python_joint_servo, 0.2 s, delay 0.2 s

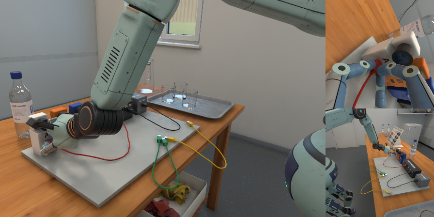R joints -29 62 89 40 -43 42, 661 264 76, 87 0 -49, 24 -88 41, 9, tips 0 -17 144, 2 3 138, -14 10 144. Torso joints 291. Base. Camera 95 548 389, 52 -78 -34, -82 -56 5
arm.servo_j([-0.498, 1.083, 1.550, 0.696, -0.749, 0.730])
arm.gripper.move(0.009)
arm.move_thumb(0.000, -0.017, 0.144)
arm.move_index(0.002, 0.003, 0.138)
arm.move_middle(-0.014, 0.010, 0.144)
torso.move(0.291)
base.move(0.000, 0.000, 0.000)

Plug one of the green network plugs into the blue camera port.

arm.servo_j([-0.562, 0.959, 1.777, 0.936, -0.881, 0.734])
arm.gripper.move(0.022)
arm.move_thumb(0.000, -0.021, 0.146)
arm.move_index(0.015, 0.009, 0.145)
arm.move_middle(-0.018, 0.011, 0.146)
